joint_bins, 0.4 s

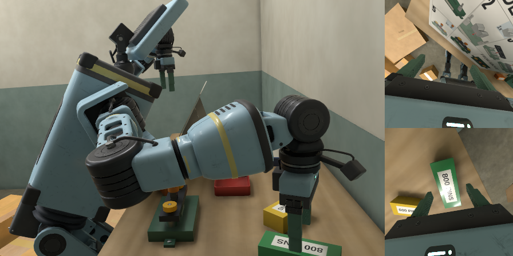R joints 141 105 -97 92 -95 103 36, 304 -679 934, 1 0 -100, -76 -65 0, 81. L joints 150 44 -76 124 129 -105 88, 324 170 1123, 0 0 -100, 0 -100 0, 110. Torso joints 366. Base. Camera -34 -1090 1261, 33 91 -24, 93 -36 -8

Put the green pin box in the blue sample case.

131 131 110 131 127 114 130 187 128 128 128 128 128 128 128 255 128 128 128 128
